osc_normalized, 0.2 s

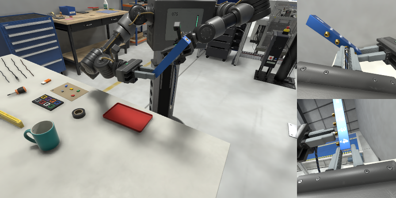R 584 -295 299, 64 76 10, 76 -64 -4, 24. L 580 -247 342, 76 -64 -4, -58 -66 -48, 12. Camera 1089 -442 560, -79 21 -57, 23 97 3

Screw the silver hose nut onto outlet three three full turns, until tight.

[0.000, 0.000, 0.000, 0.000, 0.000, 0.000, 1.00, 0.003, 0.004, 0.005, 0.532, -0.468, -0.031, 1.00]
